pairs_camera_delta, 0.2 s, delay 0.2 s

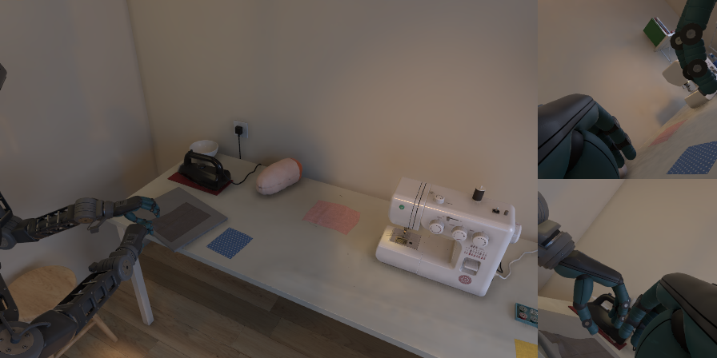R -421 198 1258, 5 25 97, 6 -97 25, 28, tips 15 26 124, 21 68 125, 4 68 125, -13 68 122. L -422 142 1376, 66 50 56, -70 68 22, 27, tips 15 -25 124, 21 -68 125, 4 -68 125, -12 -68 121. Base. Camera 1735, 0 -84 -54

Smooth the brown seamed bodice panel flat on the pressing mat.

R: position x=+0 y=+0 z=+0 grip=+1 thumb thumb_x=+0 thumb_y=+0 thumb_z=+0 index index_x=+0 index_y=+0 index_z=+0 middle middle_x=+0 middle_y=+0 middle_z=+0 ring ring_x=+0 ring_y=+0 ring_z=+0 | L: position x=-30 y=-10 z=+30 rotation rx=-1.5 ry=-14.9 rz=+7.6 grip=-1 thumb thumb_x=+0 thumb_y=+0 thumb_z=+0 index index_x=+0 index_y=+0 index_z=+0 middle middle_x=+0 middle_y=+0 middle_z=+0 ring ring_x=+0 ring_y=+0 ring_z=+1 | base forward=+0 left=+0 turn_left=+0.0
